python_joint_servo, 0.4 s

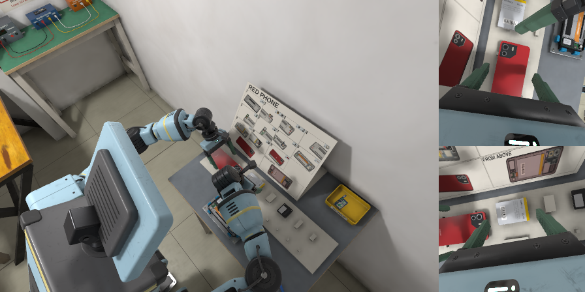R joints 121 19 -85 92 -122 84 70, 632 -45 57, 51 1 -86, 4 -100 1, 98. L joints 110 26 -63 72 -87 86 -48, 632 103 56, -1 -49 -87, -100 1 0, 92. Torso joints 296. Base. Camera 320 -391 1025, 29 48 -83, 75 -65 -11
right.servo_j([2.115, 0.328, -1.484, 1.600, -2.123, 1.472, 1.228])
right.gripper.move(0.098)
left.servo_j([1.912, 0.460, -1.091, 1.257, -1.516, 1.496, -0.841])
left.gripper.move(0.092)
torso.move(0.296)
base.move(0.000, 0.000, 0.000)

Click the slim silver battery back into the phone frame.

right.servo_j([2.104, 0.306, -1.492, 1.549, -2.142, 1.465, 1.239])
